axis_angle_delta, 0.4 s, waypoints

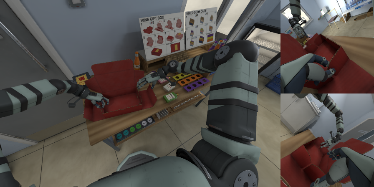R 498 -169 921, 9 36 -93, -1 93 36, 81, tips 13 -10 103, 18 89 104, 3 90 105, -11 90 103. L 490 133 846, -16 -1 -99, 3 100 -1, 12, tips 22 -36 103, 21 -46 102, 4 -77 105, -6 -21 63. Base. Camera 123 -22 1369, 59 -17 -79, -28 -96 0

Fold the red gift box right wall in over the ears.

right position: 0.1 -2.7 -5.1; rotation: 0.93 0.37 0.06 12.2; thumb: 0.0 -0.1 0.1; index: 0.0 0.0 0.1; middle: 0.0 0.0 0.0
left position: -0.1 0.2 -1.0; rotation: 0.36 0.92 0.12 1.6; gripper: 0.0; thumb: 0.4 -2.2 -1.2; index: -0.5 1.4 -0.7; middle: 0.0 0.0 0.0; ring: 0.0 -0.2 0.4
base: 0.0 0.0 0.0
